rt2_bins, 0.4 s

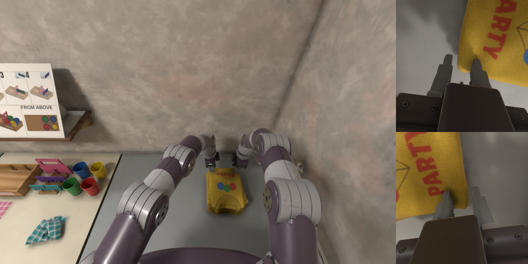R 568 -202 875, 5 12 -99, 100 -2 5, 31. L 571 -74 879, 5 -16 -99, -100 0 -5, 31. Base. Camera 27 -1 1670, 72 0 -70, 0 -100 0

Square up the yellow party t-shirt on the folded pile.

0 135 127 129 128 118 127 170 136 128 129 129 118 129 171 128 128 128
